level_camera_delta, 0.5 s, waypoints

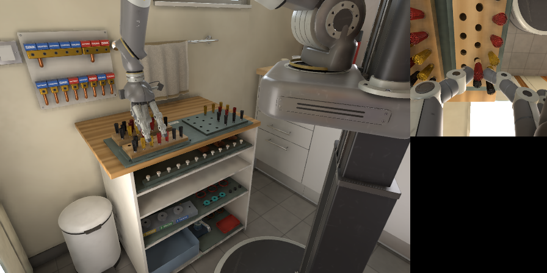R -229 380 823, 4 100 -4, 61 -5 -79, 12, tips 0 -19 176, 30 111 168, 0 16 178, -30 111 168. Base. Camera 485, 0 45 89, 100 -1 0

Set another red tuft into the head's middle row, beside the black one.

R498504500500500501488t500503499i500500500m500495499r500500499 B500500500
